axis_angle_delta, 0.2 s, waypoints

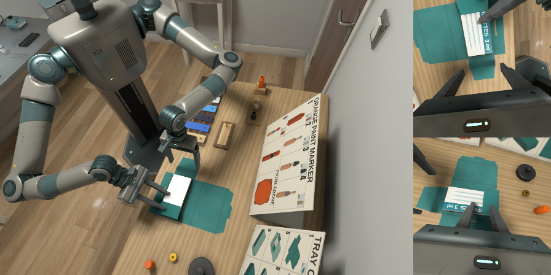R 632 -231 51, 55 29 -78, 48 -88 1, 44. L 577 -75 66, 8 -13 -99, -88 -48 -1, 108. Base. Camera 975 -212 867, -44 30 -84, 69 72 -10

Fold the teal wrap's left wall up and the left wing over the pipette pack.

right position: 0.1 0.0 -0.9; rotation: 0.38 0.93 -0.02 1.2; gripper: 4.4
left position: -1.5 2.7 -3.1; rotation: 0.86 0.51 0.00 9.2
base: 0.0 0.0 0.0
